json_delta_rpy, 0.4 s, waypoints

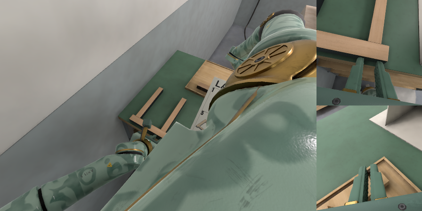R 5 -648 70, -80 32 -51, 37 93 0, 6. L 244 -251 19, 7 -66 -75, -99 -11 0, 20. Base. Head -52 54. Camera 84 -58 603, 36 -45 -81, -78 -62 0

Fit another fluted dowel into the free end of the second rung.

{"right": {"position": {"x": 33.7, "y": 9.3, "z": 15.6}, "rotation": {"roll": -4.0, "pitch": -10.4, "yaw": 15.0}, "grip": 0.00}, "left": {"position": {"x": -0.1, "y": 0.2, "z": 0.1}}, "base": {"forward": 0.1, "left": 0.0, "turn_left": 0.0}}
